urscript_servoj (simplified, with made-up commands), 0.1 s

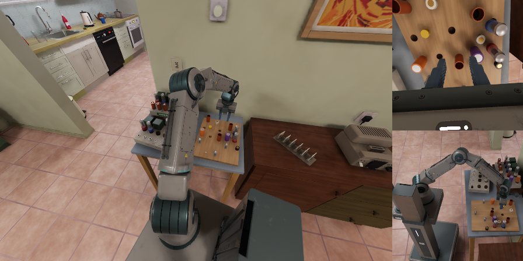R joints 70 49 -35 79 30 61 -22, 59 -606 169, 0 0 -100, -100 -5 0, 40. Torso joints 540. Base. Head -67 47. Camera -45 77 771, 27 -63 -73, -92 -40 0
servoj([1.2161, 0.8596, -0.6030, 1.3791, 0.5190, 1.0639, -0.3891])
rq_move(163)
set_torso([0.540])
set_base([0.000, 0.000, 0.0000])
set_head([-1.1611, 0.8203])

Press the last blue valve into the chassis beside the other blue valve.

servoj([1.3305, 0.9286, -0.5910, 1.2613, 0.5268, 1.1027, -0.4467])
set_base([0.000, 0.000, 0.0002])
set_head([-1.1600, 0.8204])
